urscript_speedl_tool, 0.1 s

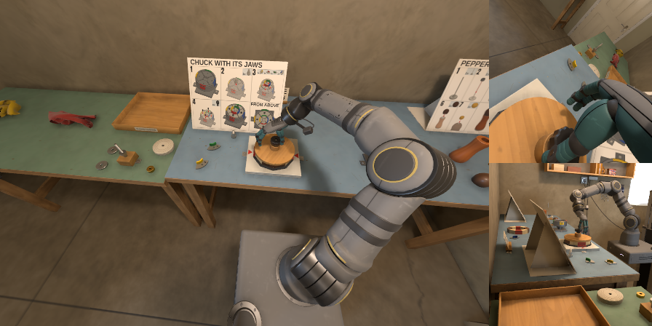R 96 478 444, 0 100 0, -100 0 2, 70, tips 11 -7 103, 18 75 105, 3 75 105. Base. Camera 1430, 0 81 59, 100 0 0

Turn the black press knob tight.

speedl(in_tool([-0.035, 0.056, -0.001, -0.02, -0.04, -0.08]), a=5)
rq_move(92)
set_thumb([0.007, 0.021, 0.003])
set_index([0.000, 0.000, 0.000])
set_middle([0.000, 0.000, 0.000])
set_base([0.000, 0.000, 0.00])
